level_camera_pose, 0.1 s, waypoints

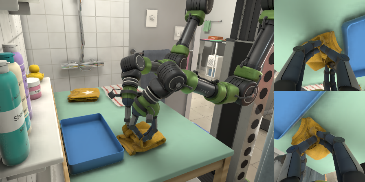R -16 378 664, 3 100 -5, 16 4 99, 0, tips 0 -14 143, 12 1 146, -12 2 146. L 34 378 579, -3 100 5, -100 -2 -1, 0, tips 0 9 144, 12 -3 146, -12 -4 147. Base. Camera 1238, 1 34 94, 100 -3 0
R496595416503600495516504599000t500500500i500500500m500500500 L509594395497600505400498499000t500500500i500500500m500500500 B500500500

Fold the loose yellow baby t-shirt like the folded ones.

R498592418503600496514504599000t500528484i500478487m500476485 L511591396497600504400497499000t500470481i500523487m500525485
